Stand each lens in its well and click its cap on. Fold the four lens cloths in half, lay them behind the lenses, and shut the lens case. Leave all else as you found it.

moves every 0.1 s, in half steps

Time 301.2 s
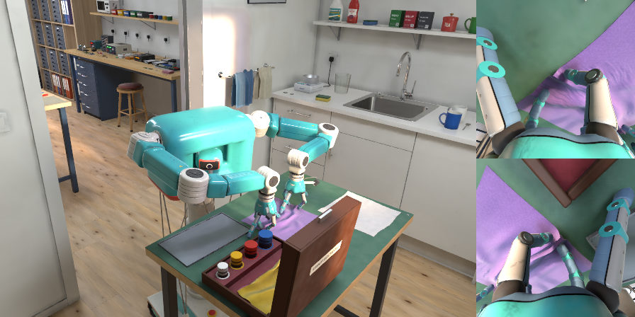C524 R531704561501600500425501566013t500486622i593500611m500512622r409500613e468643526 L564705604501600500575500434031t500524622i594500610m500479621r407500611e604648664

L494502507i495500504r506500505
Lt500495499i495500504m500504499r505500504
L500498500500500500500t500503503i505500496m500493504r493500494
Lt500503502i505500496m500497503r493500494
Lt500499500i501500500m500504499r496500496
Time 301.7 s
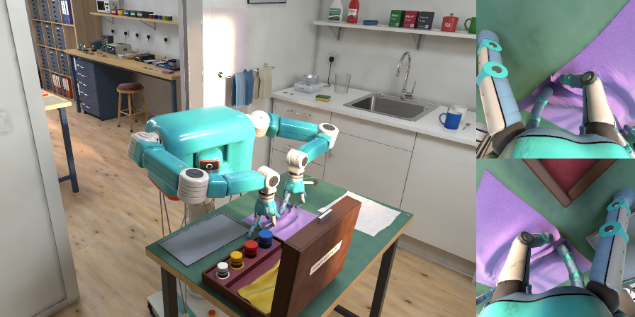C524 R531704561501600500425501566013t500485622i593500611m500512622r409500613e468643526 L564705604501600500575500434020t500517621i593500611m500484621r409500613e604649664

R500498502 Lt500497499i495500504m500508497r501500501
Li495500504m500508497r503500503
Li495500504m500504499r504500503
Lt500505503i506500495m500490504r496500497
Lt500504504m500494505r492500493
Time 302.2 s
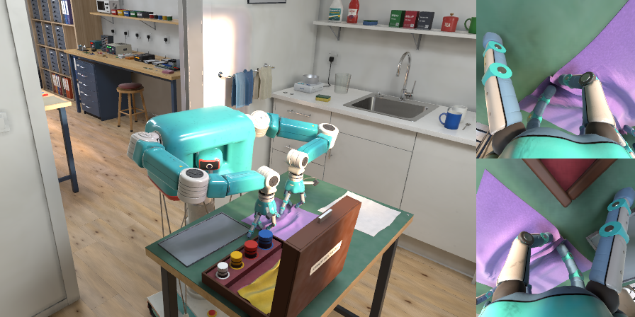C524 R531704561501600500425501566013t500485622i593500611m500512622r409500613e468643526 L564705604501600500575500434012t500515621i590500614m500490619r412500615e604649664

Rt500503499i501500499m500495498r497500497 Lt500501503m500498504
R500500500t500506497i498500501m500490495r500500499 Lt500499502m500501502
R500502500t500507497i496500504r503500502 L500502502t500497501m500503501
Ri495500504r504500503 L497502503t500496500m500504500
R498500501i496500503r503500502 L495502505t500495500m500505500
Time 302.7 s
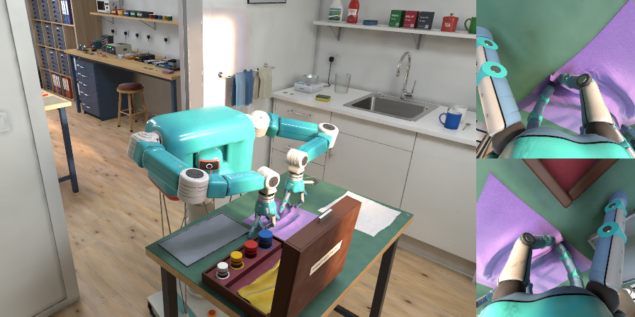C524 R531705561501600500425501566002t500490620i589500615m500505619r414500616e468643526 L564705604501600500575499434014t500515624i596500609m500487624r407500612e604648664

R498502501i497500502 L495502505t500499500m500506500
Ri497500502 L494502507m500506500
R495502503r499500499 L492502506m500506500
Ri498500501 L494504507m500507501
Ri497500502 L495502505m500507501
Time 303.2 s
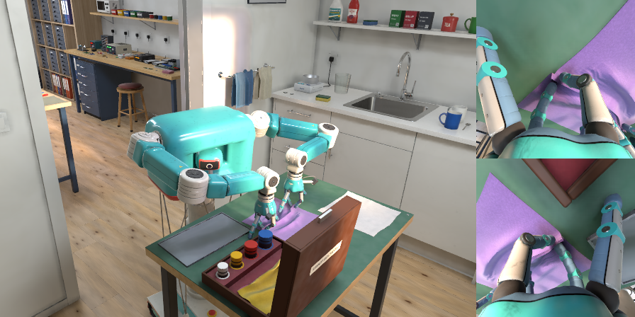C524 R531705562501600500425501566002t500490620i585500617m500505619r418500620e467643526 L563704605501600499575499434009t500517625i596500609m500494624r407500612e604648664

L495502505501500502500t500495498m500508500
R498502501501500502500i497500502 Lt500492497i499500501m500506495r497500497
Ri499500500 Lt500490495i495500504m500510492r500500499
Lt500490495m500511491r503500502
Li495500504m500511493r504500503
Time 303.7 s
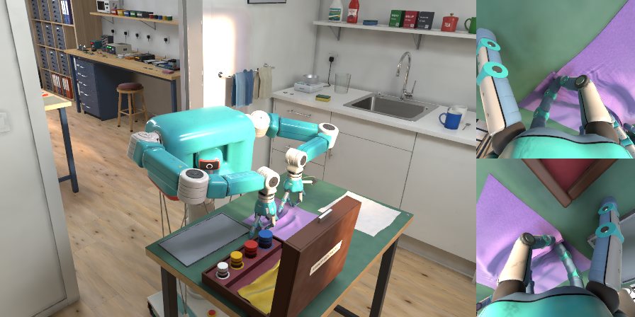C524 R531705562500600500425500566001t500490620i581500619m500505619r419500620e467643526 L562705605500600500575500434000t500511622i593500612m500502622r410500614e604648664

Ri497500501 Li495500504r504500503
Ri496500502 Li495500504m500508495r500500501
Ri495500502 L500494502t500496498i498500502m500503497r497500498
Ri495500502 L502486500t500503500i503500497m500490500r496500497
L504484499t500509501i506500495m500479502r493500495
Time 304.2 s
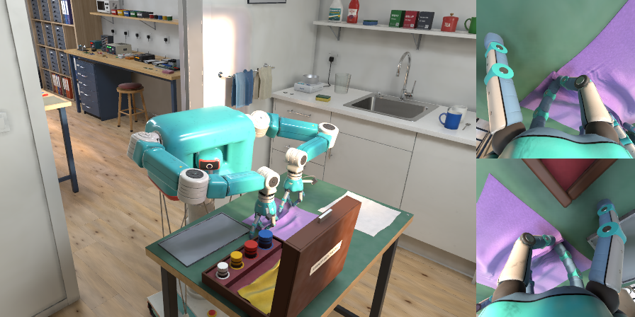C524 R531705562500600500425500566002t500490620i578500621m500505619r419500620e467643526 L562704605500600500575500434000t500511622i589500615m500501622r413500616e604648664

L505486497t500510501i504500497m500479501
L503490495i505500496m500484501
L503494495r497500497
L503500497i503500497r497500497
L502502499i503500497r497500497
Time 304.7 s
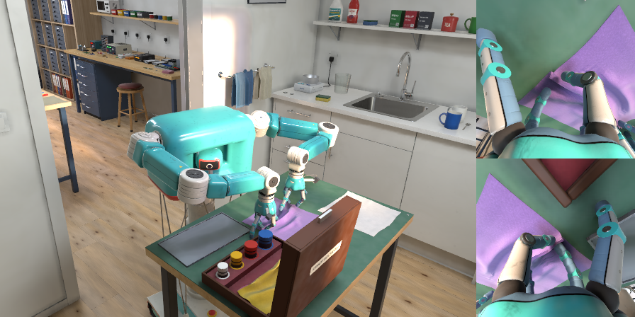C524 R531705562500600500425500566002t500490620i575500622m500505619r419500620e467643526 L564702604500600500575500434027t500521623i594500611m500480623r409500613e604647664

L500506500
L500508502i502500498r496500497
L500506502
hold
Li502500498r497500497
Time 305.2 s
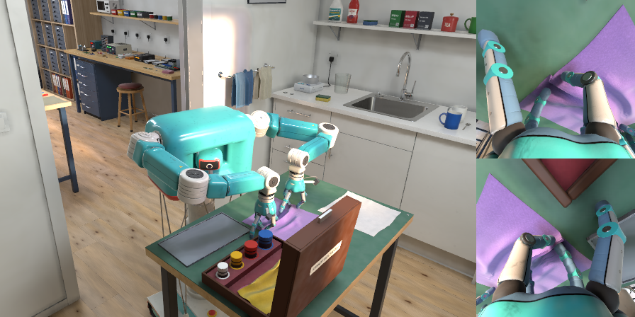C524 R531705562500600500425500566002t500490620i575500622m500505619r419500620e467643526 L564704604500600500575500434028t500521623i592500612m500479623r406500611e604648664

Lr497500497
Li504500496
L498500501r498500498
L498502501
L500504502
L500506500r498500498
L500506502
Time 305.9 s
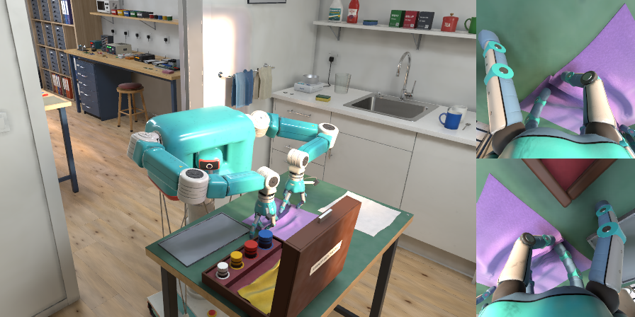C524 R531705562501600500425500566002t500490620i575500622m500505619r419500620e467643526 L564705604500600500575500434028t500520623i592500612m500479623r408500612e604648664

L500506502r498500498
Lr496500496
Lt500497499i503500497m500505498r496500497
L500504502t500494498i501500500m500509497r499500499
Li498500502r503500502
Li496500503r506500504
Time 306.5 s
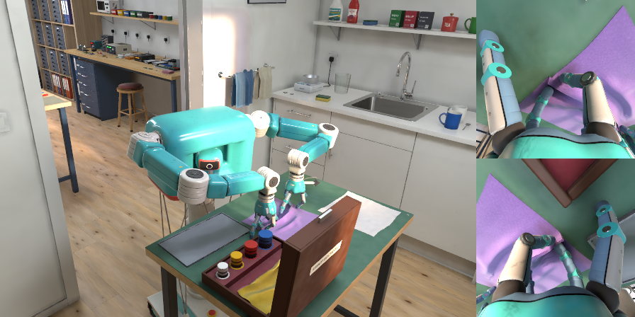C524 R531705562500600500425500566001t500490620i575500622m500505619r419500620e467643526 L564705604500600499575499434018t500517622i591500613m500486620r409500613e604649664

Lt500503502i501500499m500494503r498500498
Lt500504502i505500495r494500495
Lt500505502
Lt500501501i505500496m500500501
L497504503t500497501m500503501
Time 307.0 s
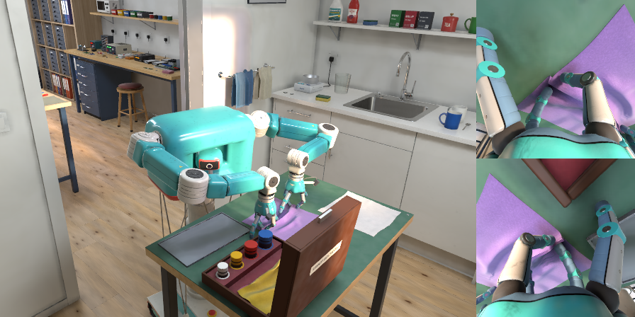C524 R531705562500600500425500566002t500490620i575500622m500505619r419500620e467643526 L564705604500600500575499434021t500518622i596500609m500483622r404500609e604649664

L495504505
L495504505t500498501m500503501
L494504507t500501500m500505500
L492506508m500505500
L492504508m500506500
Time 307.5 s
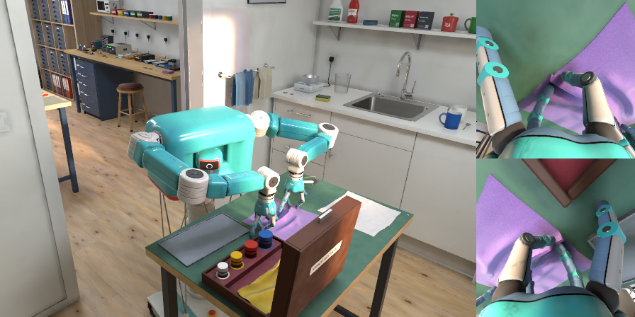C524 R531705562500600500425500566002t500490620i575500622m500505619r419500620e467643526 L563705605501600499575499434020t500521624i596500608m500488623r404500609e604648664

Lm500506500
Lm500506500
Lm500507499
Lt500495498m500504498
Lt500492497i499500501m500509495r502500502
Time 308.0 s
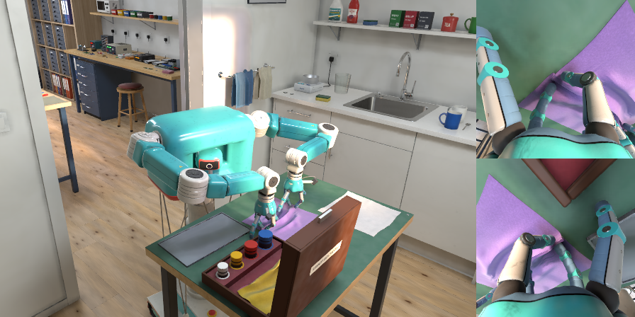C524 R531705562501600500425500566002t500490620i575500622m500505619r419500620e467643526 L563705605500600500575500434013t500519623i596500609m500493623r404500609e604648664

Lt500489496i495500504m500513492r505500504
Li493500505
Li494500505m500507496r505500504
Li495500504r505500504
Li494500504r505500504
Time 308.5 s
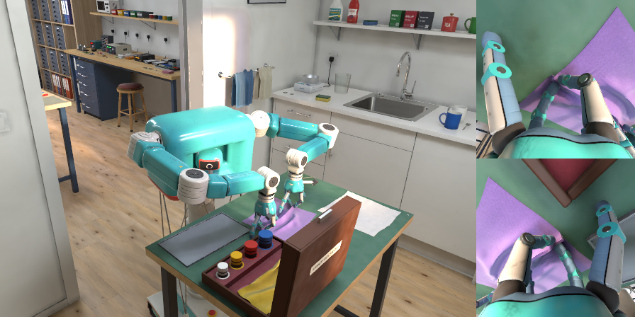C524 R531705562500600500425500566002t500490620i575500622m500505619r419500620e467643526 L563705605500600500575500434001t500514621i589500615m500499620r411500614e604649664

Lr506500504
R497498503 L498496501i494500504r506500504
R497494503500500502500 L500494502i494500503m500506497r506500504
R498490501t500503499 L500490502500498500500i494500503r506500503
R500486500m500496498 L500486502i496500502
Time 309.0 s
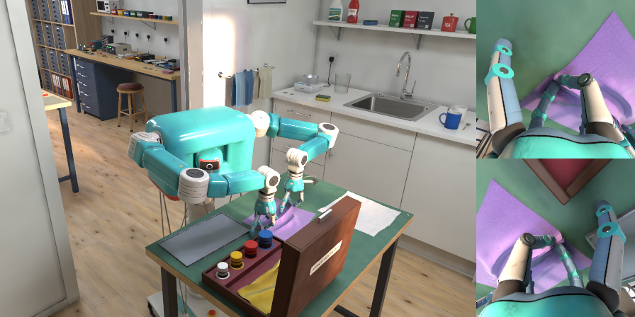C524 R531704562500600500425500566001t500490620i575500622m500505619r419500620e468642526 L563704605500600500576500435000t500514622i579500620m500500620r419500620e604648664

R500484500 L498484501t500495498i496500502
R500482500 L498482500i496500502m500506496r504500502
R500480502 L500480500r504500502
R500480502 L500480502
R500480500 L500482502
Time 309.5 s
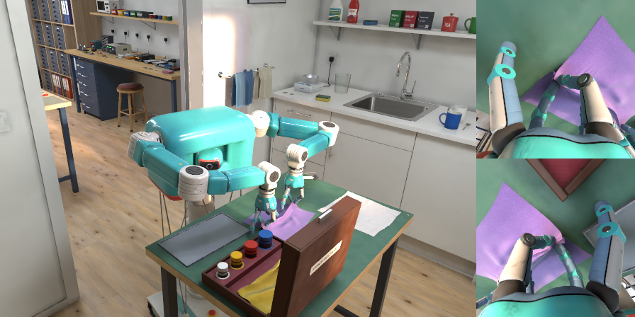C524 R531700562500600500425500566001t500491620i575500622m500505619r419500620e468640526 L563699605500600500576500435000t500514622i576500622m500500620r424500622e604646664

R498482500 L500482502
R498486501 L500484500
R500488502 L498488501
hold
L500496502
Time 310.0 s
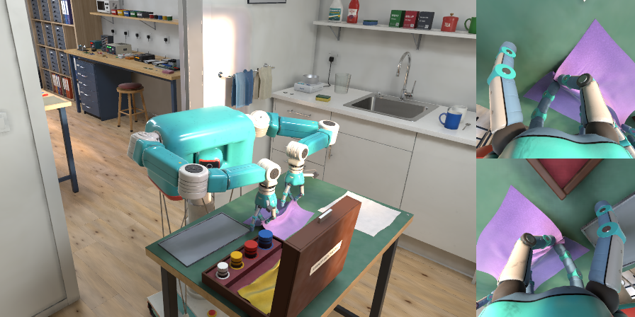C524 R531697562500600500425500566001t500491620i575500622m500505619r419500620e468638526 L563697605500600500576500435000t500513622i576500622m500500620r424500622e605644664

hold
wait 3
R500486502 L500486500
R500472502 L500474500
R498460500 L502462499m500507496
R498454500 L502454499
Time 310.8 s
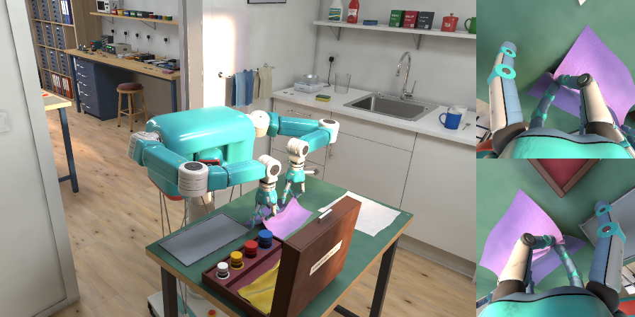C524 R531692562500600500425500566001t500491620i575500622m500505619r419500620e468636525 L563692605500600500576500435000t500513622i576500622m500500620r424500622e605642664

R500452500 L503450497
R500450500 L503450497t500494497
R500452498 L503452497
R501450496498500500500 L505452495
R501452496499500498500 L506452493
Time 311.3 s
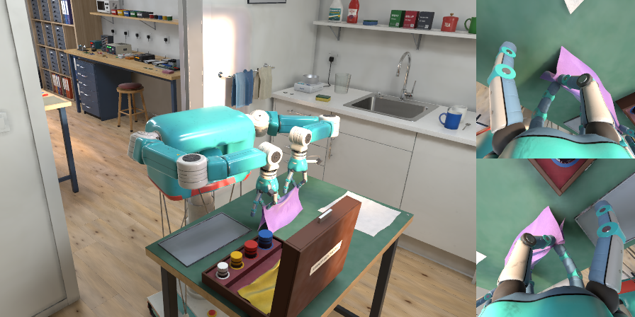C524 R531680561500600499425500566001t500491620i575500622m500505619r419500620e467628526 L564679603500600500576500435000t500514622i576500622m500500620r424500622e605635663

R501452494499500498500 L504452491499500498500
R500452492497500497500 L503452488497500495500
R500452490497500497500 L503452488497500495500
R500452490497500495500 L503452488497500497500
R501452488497500495500 L503454486497500497500
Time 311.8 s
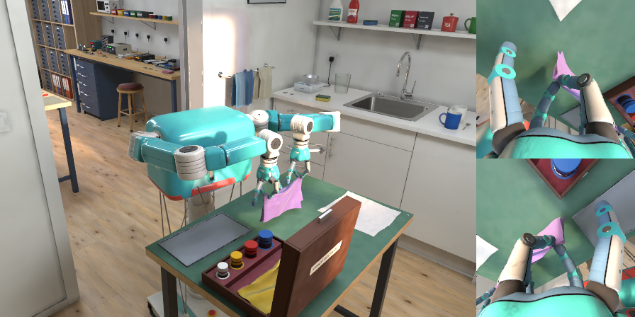C524 R532667559503600497425504566001t500491620i575500622m500505619r419500620e466621525 L566667600503600498576496435000t500514622i576500622m500500620r424500622e605629659

R500464490497500497500 L503464488497500495500e498476491
R501474494497500497500 L502474492e497474495
L500486498499500498500
R498494501 L498494500498500500500
R498498501
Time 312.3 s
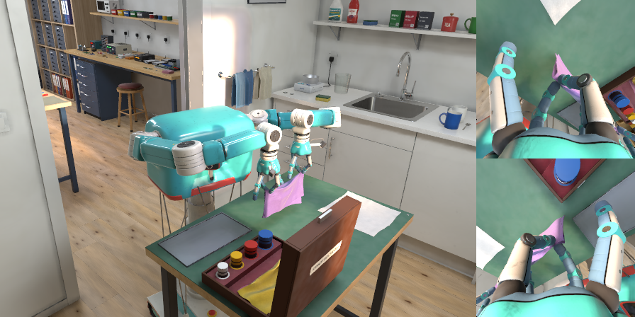C524 R532661557505600495425507566001t500491620i575500622m500505619r418500620e465618525 L566661598505600496576493435000t500514622i576500622m500500620r424500622e604625658

hold
hold
hold
hold
hold
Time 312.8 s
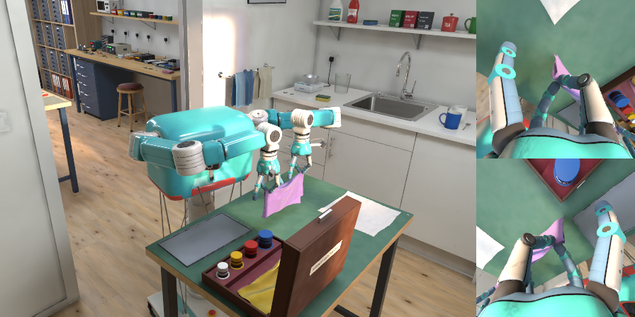C524 R532661557505600495425507566001t500491620i575500622m500505619r418500620e465618525 L566661598505600496576493435000t500514622i576500622m500500620r424500622e604625658

hold
hold
R497490487498500500500 L499490487
R496480472497500497500 L497480470499500498500e496482474
R494472455497500495500 L494472455497500495500e489466460
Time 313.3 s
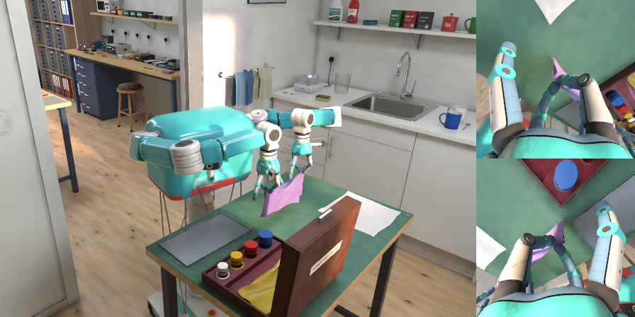C524 R531659553506600494425509565001t500491620i575500622m500505619r418500619e464617524 L566659594506600495576492435000t500514622i576500622m500500620r424500622e604623655

R492466447497500495500 L494466445495500495500e488472454
R491466442495500495500 L494466439493500494500e483470449
R491470440493500494500 L494470439494500492500e481468450
R491474440493500494500 L493474441494500492500
R491476440496500493500 L494478439495500495500
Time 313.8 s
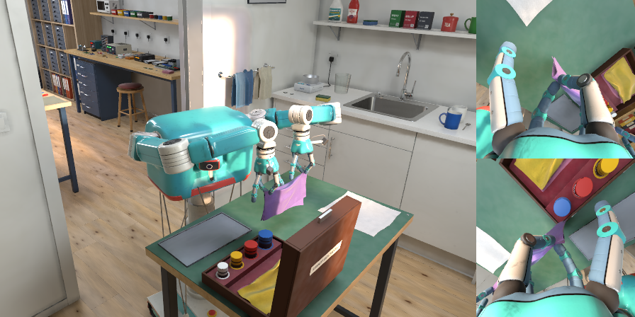C524 R530651536512599489425516565001t500490621i575500622m500505619r418500619e456614520 L565651577512599490575484436000t500514622i576500622m500500620r424500622e599615641

R491486440496500493500 L494486439495500495500
R492492438493500494500 L494492437494500492500
R492496437493500494500 L492496437494500492500
R492498437494500492500 L492496437494500492500
R491498434494500492500 L493496435492500492500
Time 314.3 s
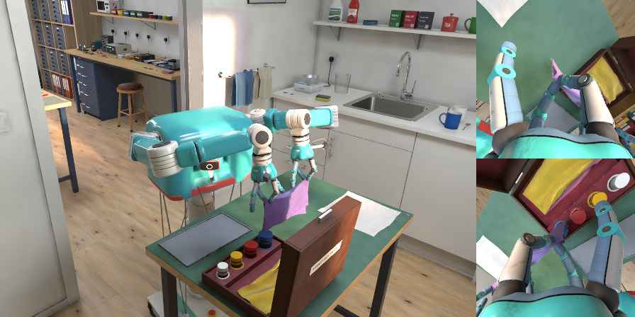C524 R528650520517597485427523564001t500490621i575500622m500505619r418500619e449614515 L564650560517597486574478436000t500514622i576500622m500500620r424500622e593615627

R491496432494500492500 L491498432492500492500
R493498435493500494500 L491498434494500492500
R493500435494500492500 L491498434493500494500
R491498432494500492500 L493498435491502494500
R493496433492500492500 L493496435492500492500
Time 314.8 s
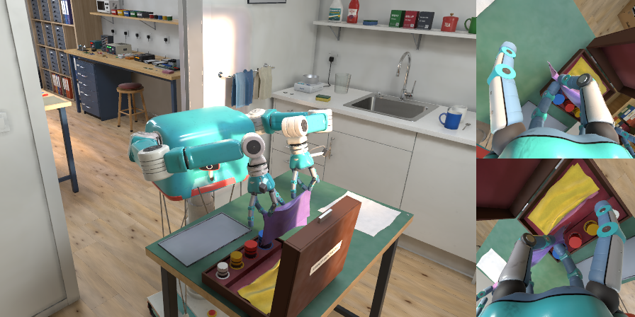C524 R526650499524595479429532562001t500490621i575500622m500505619r418500619e443616512 L562650539524595479572468438000t500514622i576500622m500500620r424500622e584614614

R495496435492500492500 L495496435494500492500
R494498437494500492500 L495498435494500492500
R496498437494500492500 L496498437492500492500
R498498438493500494500 L498498440494500492500
R500502440493500494500 L500502440494500492500
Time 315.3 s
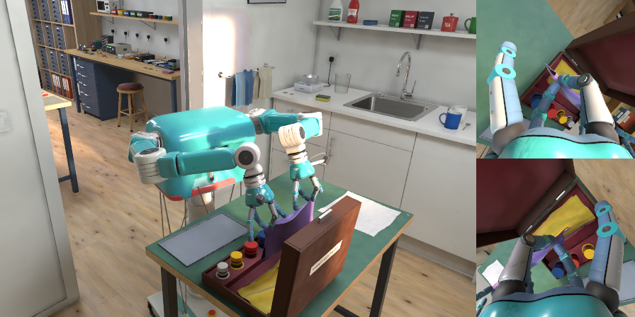C524 R526650481530591473431541560001t500490621i575500622m500505619r417500619e440618511 L561650521531592474569460440000t500514622i576500622m500500620r424500622e571614603

R501510443494500492500 L502510441494500492500
R503520443496500493500 L503520443493500494500
R505528444495500495500 L503528443493500494500
R505536446493500494500 L505536444493500494500
R504540448493502494500 L505538446493500494500
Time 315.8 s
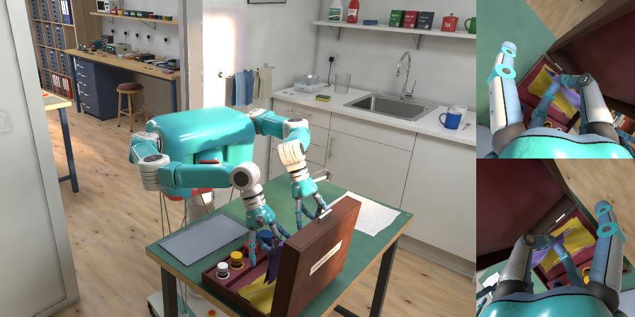C524 R527658465536588468434548558001t500490621i575500622m500505619r417500619e442623510 L563658505535588469567453443000t500514622i576500622m500500620r424500622e557619593

R504530458495502495500 L503530460495500495500
R504520472497500497500 L504520474497500495500
R503506488 L503508488
hold
hold
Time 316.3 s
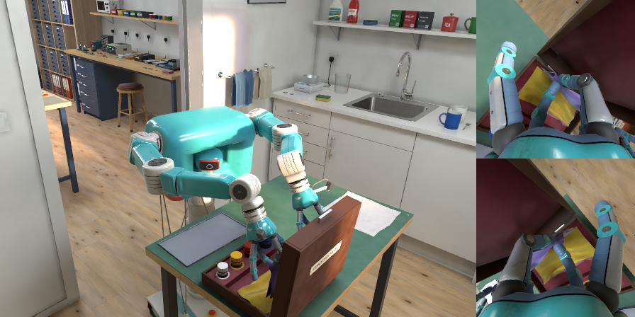C524 R528663459537587467434550557001t500490621i575500622m500505619r417500619e445627511 L564663500538587468566450443000t500514622i576500622m500500620r424500622e547623589

hold
R498498501
hold
hold
hold
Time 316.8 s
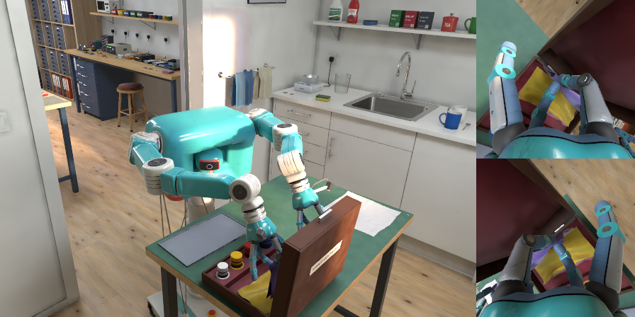C524 R528663459537587467435550557001t500490621i575500622m500505619r417500619e445627511 L564663500538587468566450444000t500514622i576500622m500500620r424500622e547623589

hold
hold
hold
hold
hold
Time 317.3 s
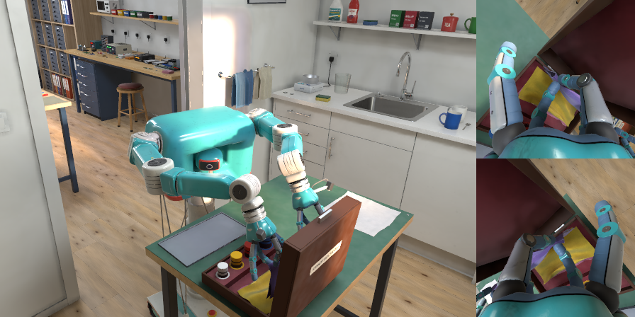C524 R528663459537587467435550557001t500490621i575500622m500505619r417500619e445627511 L564663500538587468566450444000t500514622i576500622m500500620r424500622e547623589

hold
hold
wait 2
L500498502
hold
hold
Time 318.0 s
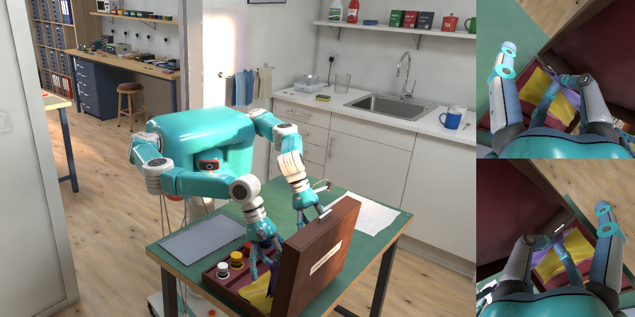C524 R528663459537587467435550557001t500490621i575500622m500505619r417500619e445627511 L564663500538587468566450444000t500514622i576500622m500500620r424500622e547623589

hold
R502502500500500498500 L500500502
R504508499499500498500 L499506504498500500500
R507514497 L497514505499500498500
R509518498499500498500 L496518507499500498500
R504522499 L494518507
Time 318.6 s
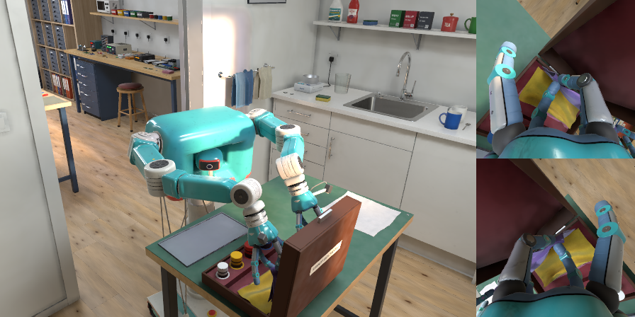C524 R530666459538586466435551557001t500490621i575500622m500505619r417500619e446629511 L564665500538586467565449444000t500514622i576500622m500500620r424500622e551625590

R500522502500500500500 L494518509
R499520504 L489520510
R497520503501500502500 L489518510501500502500
R492518506 L489516512503500505500
R489516510503500503500 L487516513503500505500
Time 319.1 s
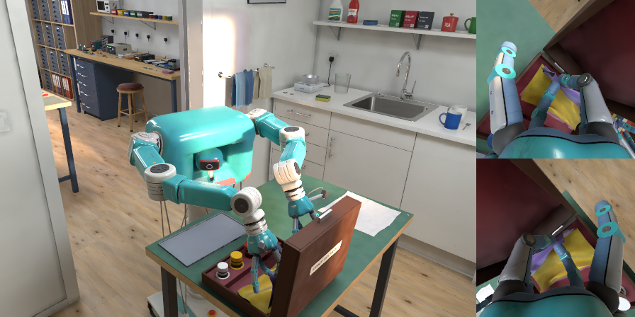C524 R530673459537587467435550557001t500490621i575500622m500505619r417500619e445632511 L561672503537587468566451444000t500514622i576500622m500500620r424500622e555627591

R487512511503500505500 L485514513503500503500
R484512515505500505500 L485512513503500503500
R480512516505500505500 L485512513505500505500
R480512516505500505500 L487512513504500507500
R484512517505500505500 L485512513504502507500
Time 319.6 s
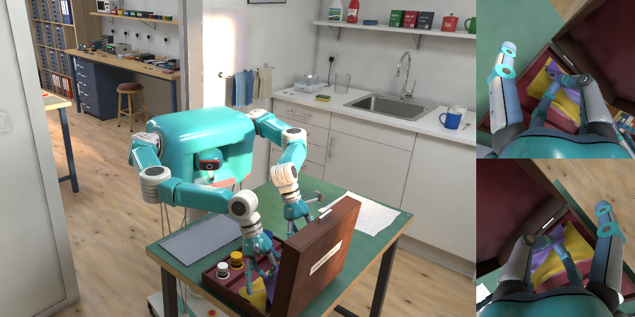C524 R526677462534589470433545559001t500490621i575500622m500505619r417500619e442633509 L558676506534589471568455442000t500514622i576500622m500500620r424500622e556629592

R484510517506500508500 L489512514507500506500
R484510515506500508500 L489514512507500506500
R484512515505500505500 L487514511504500507500
R485514513505500505500 L487514511504500507500
R485514513505500505500 L489514510505500505500
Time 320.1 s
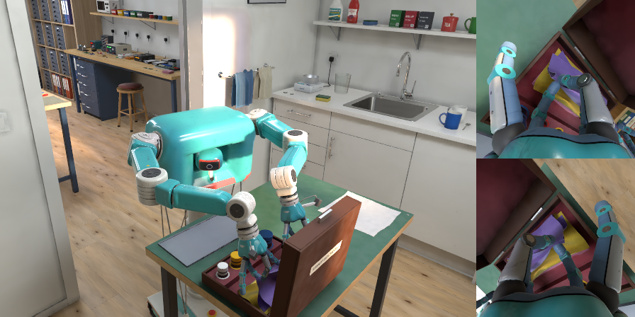C524 R521682466528593475430537561001t500490621i575500622m500505619r417500619e439635509 L554681509527593476571463439000t500514622i576500622m500500620r424500622e557631592

R487516513505500505500 L488516509505500505500
R487516513505500505500 L487518511505500505500
R487516513505500505500 L489518512505500505500
R487516511505500505500 L489516512505500505500
R487516511505500505500 L488516509505500505500
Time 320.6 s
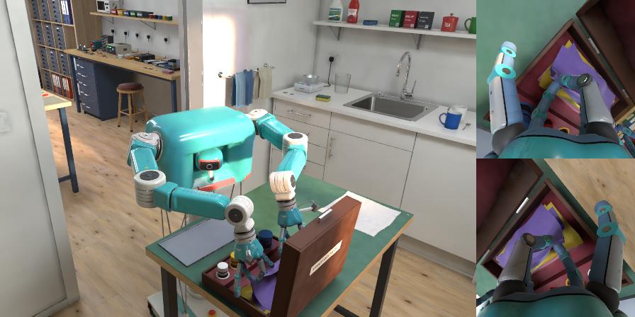C524 R518687469523595480429531563001t500490621i575500622m500505619r417500619e438636508 L551686512523595480572470438000t500514622i576500622m500500620r424500622e558634592

R487518511505500505500 L489518510505500505500
R487518511505500505500 L489518510505500505500
R487516511504500507500 L489518512505500505500
R487516511504500507500 L489518510505500505500
R489518512505500505500 L489518510505500505500
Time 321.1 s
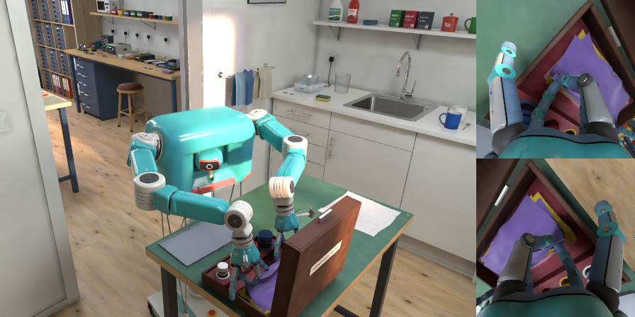C524 R514693472517597484427524564001t500490621i575500622m500505619r417500619e437638508 L548692514518597485574477436000t500514622i576500622m500500620r424500622e557637592

R489518512505498505500m500496498 L489518510505500505500
R489516512505500505500 L489516510504500507500
R491512510505500505500 L492512508
R492508506t500503499 L495508505503500503500
L497504503
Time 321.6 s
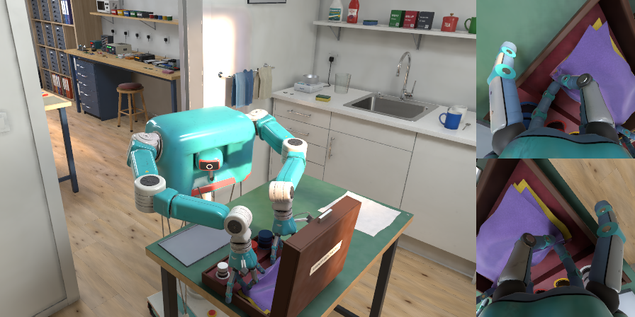C524 R512697475513598488426518565001t500490621i575500622m500505619r417500619e437641508 L546697516513598489575483436000t500514622i576500622m500500620r424500622e557640592

hold
Rt500504498m500495498
hold
hold
R500496502t500503499i502500499m500497498r497500498 L502494499498500500500t500495498i502500499m500505497r498500499
Rt500498500i510500495m500503500r496500497 L505494497t500499499i510500495m500496500r490500495
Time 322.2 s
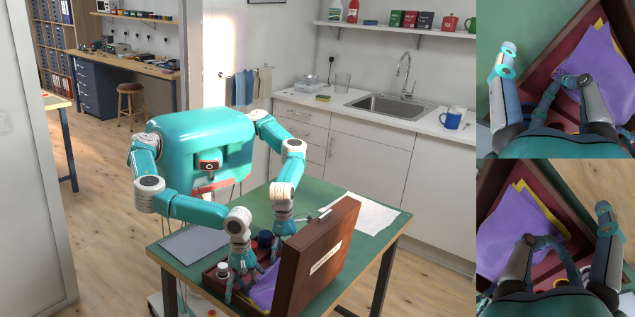C524 R512697475513598488426518565001t500490621i576500621m500505620r416500618e437641508 L546697516513598488575482436000t500514622i576500622m500500620r424500622e557640592

R500494500499500498500t500494502i513500493m500510503r491500494 L505494497499500498500t500503500i514500492m500486502r488500494
R500494500t500492502i516500490m500512503 L503494497t500504501i514500491m500483503r486500491
Ri513500491m500511503r492500494 L502496499i510500493m500485503r490500493
Ri510500493r495500496 Li509500493
Rm500503501
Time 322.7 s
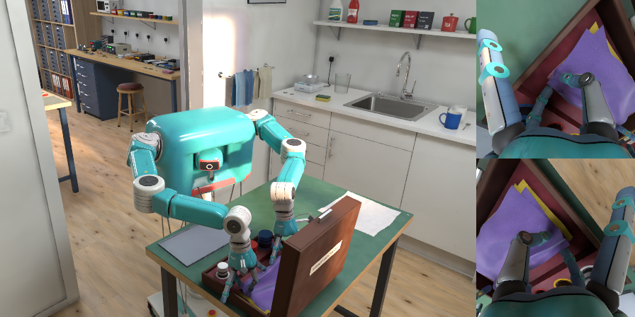C524 R512697474514598488426519565021t500483623i596500609m500517623r410500614e436640508 L547697515514598488574482436021t500517623i594500611m500483623r409500613e556640592

Rr497500497 Lr497500497
Lr497500497
Rr496500497 Lr497500497
Rr497500497 Lr494500495
hold
R500494502r497500497 L500494502
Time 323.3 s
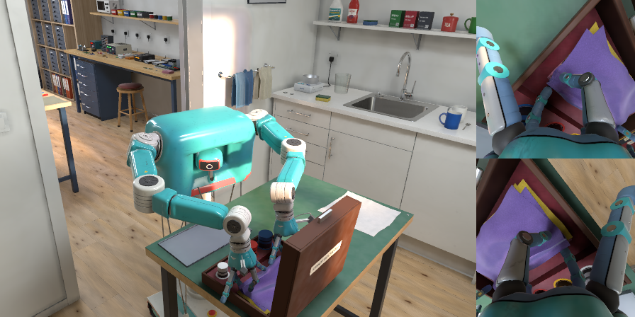C524 R512697474514598488426519565022t500482623i595500610m500518623r410500613e436640508 L547697515514598488574482436022t500517623i596500609m500482623r405500609e556640592

R502484500498500500500r497500498 L500484500498500500500r498500498
R502472499497500497500 L500472498497500497500
R500456498 L500458500
R500446502r496500496 L501448502
R499444504 L501444504r498500498
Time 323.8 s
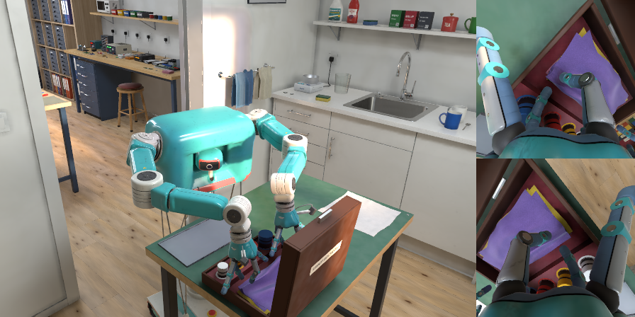C524 R512689474515598486426521564022t500482623i595500610m500518623r407500611e436636508 L548689515515598487574480436022t500517623i596500609m500482623r405500610e557635592

R497446503 L500444508
R496450507 L499448512
R497452514 L502452517
R501454521501500502500 L503454523502500500500
R502456527 L505456532503500503500
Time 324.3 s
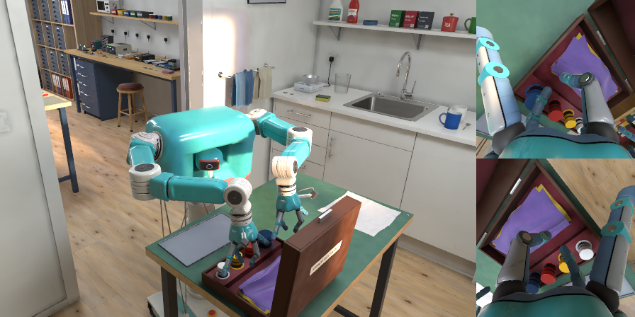C524 R512675478514598487426520564022t500482623i595500610m500518623r404500608e435630508 L548675519515598487574481436022t500517623i596500609m500482623r405500610e561628594

R506460536503500503500 L509460541503500505500
R507462541505500505500 L510464544503500505500
R506470536 L507472539503500503500
R504480528501500502500 L506480528503500503500
R501490515 L503490515
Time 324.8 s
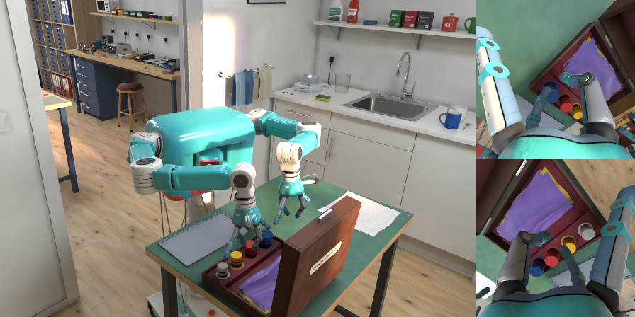C524 R513668486512599489426516565022t500482623i595500610m500518623r404500608e437625508 L551668528511599490575485435022t500517623i596500609m500482623r405500610e571624600

hold
hold
hold
hold
R497498512502500500500t500496500m500504500 L508496518t500496500m500504500r498500498
R494498523t500488500m500512500 L520496536502500500500t500495500m500505500
